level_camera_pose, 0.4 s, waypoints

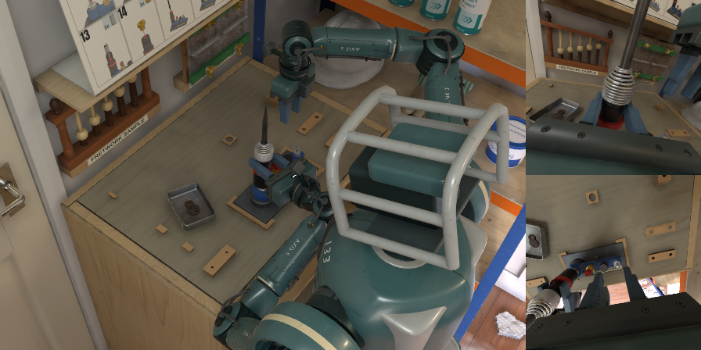R 103 1028 1070, 1 100 -1, 60 0 80, 36. L 36 1060 953, -67 9 74, 74 0 67, 35. Base. Camera 2101, 3 76 65, 100 -4 0
R526757518501600499560500580036 L509765488433509574574500567035 B500500500

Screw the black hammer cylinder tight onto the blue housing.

L509767488434509574574499567026
